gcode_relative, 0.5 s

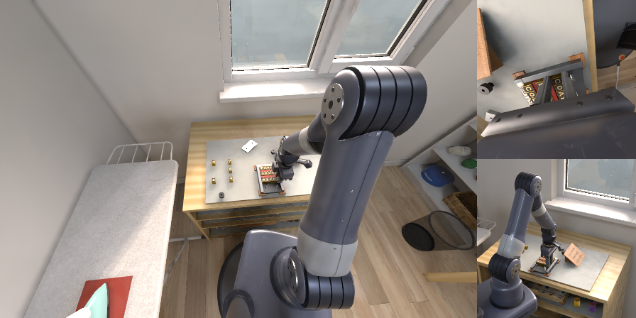R 412 90 54, 0 0 -100, -94 -34 0, 23. Base. Head 15 55. Camera 10 172 724, 56 15 -82, 26 -97 0

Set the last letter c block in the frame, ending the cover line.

G91 G1 X-17.1 Y0.1 Z21.9 A0.0 B0.0 C0.0 S23.2
